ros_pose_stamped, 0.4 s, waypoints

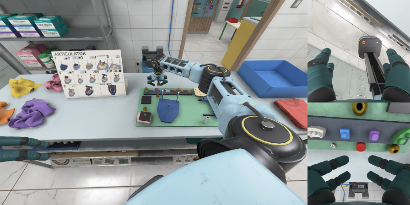R 623 -404 51, 23 -14 -96, 50 87 0, 32, tips 19 -24 109, 19 24 109, -19 24 109, -19 -24 109. L 350 217 275, 0 0 -100, 0 -100 0, 112, tips 19 66 131, 19 -66 131, -19 -66 131, -19 66 131. Base. Head -33 50. Camera 119 -43 574, 54 -35 -76, -55 -84 0
right_pose: {position: {x: 0.6227, y: -0.4040, z: 0.0514}, orientation: {x: 0.255, y: 0.957, z: -0.037, w: 0.131}}
right_gripper: {position: 0.0325}
right_thumb: {thumb_x: 0.0186, thumb_y: -0.0244, thumb_z: 0.1094}
right_index: {index_x: 0.0186, index_y: 0.0243, index_z: 0.1093}
right_middle: {middle_x: -0.0186, middle_y: 0.0241, middle_z: 0.1094}
right_ring: {ring_x: -0.0186, ring_y: -0.0243, ring_z: 0.1093}
left_pose: {position: {x: 0.3501, y: 0.2166, z: 0.2748}, orientation: {x: 1.000, y: 0.000, z: -0.001, w: 0.000}}
left_gripper: {position: 0.1117}
left_thumb: {thumb_x: 0.0186, thumb_y: 0.0661, thumb_z: 0.1310}
left_index: {index_x: 0.0186, index_y: -0.0661, index_z: 0.1310}
left_middle: {middle_x: -0.0186, middle_y: -0.0661, middle_z: 0.1310}
left_ring: {ring_x: -0.0186, ring_y: 0.0661, ring_z: 0.1310}
base: {forward: 0.0000, left: 0.0000, turn_left: 0.000}
head: {pan: -0.580, tilt: 0.868}

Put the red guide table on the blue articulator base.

right_pose: {position: {x: 0.6283, y: -0.4019, z: 0.0096}, orientation: {x: 0.264, y: 0.953, z: -0.038, w: 0.142}}
right_gripper: {position: 0.0324}
right_thumb: {thumb_x: 0.0186, thumb_y: -0.0245, thumb_z: 0.1098}
right_index: {index_x: 0.0186, index_y: 0.0242, index_z: 0.1096}
right_middle: {middle_x: -0.0186, middle_y: 0.0244, middle_z: 0.1095}
right_ring: {ring_x: -0.0186, ring_y: -0.0241, ring_z: 0.1096}
left_pose: {position: {x: 0.3500, y: 0.2164, z: 0.2748}, orientation: {x: 1.000, y: 0.000, z: -0.001, w: 0.000}}
base: {forward: 0.0000, left: 0.0001, turn_left: 0.000}
